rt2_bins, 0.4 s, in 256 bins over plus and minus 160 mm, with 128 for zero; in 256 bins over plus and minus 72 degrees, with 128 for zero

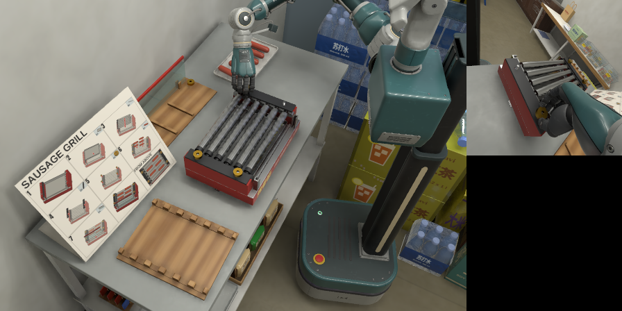R 475 -163 129, 0 0 -100, -22 98 0, 17, tips 9 31 123, 22 64 125, 4 63 124, -13 61 121, -28 62 109. Base. Camera 382 954 1196, 8 -61 -79, -99 -13 1

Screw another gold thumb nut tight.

0 128 128 128 128 128 121 249 129 129 128 128 127 128 128 128 128 128 128 128 128 128 128 128 128 128
